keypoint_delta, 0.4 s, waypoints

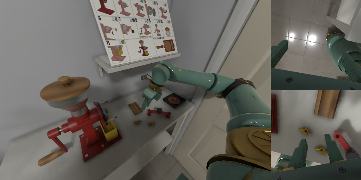R 56 354 360, -30 95 -3, 58 21 79, 36. L -514 273 -159, 0 100 0, 82 0 57, 110. Base. Head -34 34. Camera 455, 0 56 83, 100 0 0

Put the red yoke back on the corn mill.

R517497514574521496539501515 L500500500 B500500500
